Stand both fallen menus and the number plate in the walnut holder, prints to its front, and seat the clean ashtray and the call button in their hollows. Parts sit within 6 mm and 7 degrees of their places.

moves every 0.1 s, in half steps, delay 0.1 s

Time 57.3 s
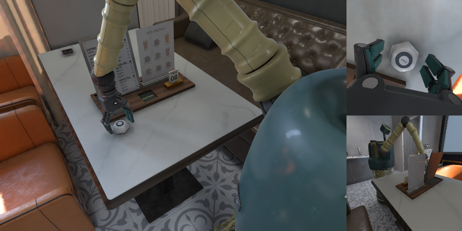C542 R437671430512598486423500437092e486512411

R500498500500500500460
R500500500500500500460
R500500500500500500460
R501498497500500500474
hold
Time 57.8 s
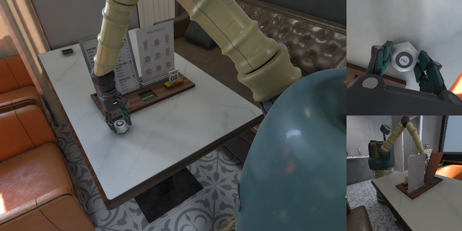C542 R437671430512598486423500437060e487512411

R500500500
hold
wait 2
R500468500502508499500
R501436502504522500500
R507414510511550499500
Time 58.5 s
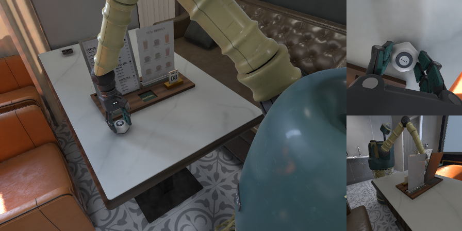C542 R437669430512598486421501439059e488510410

R515412522514576498500
R524438542514588496500
R532468558513588499500
R534492564511588499500
R534500559512588501500
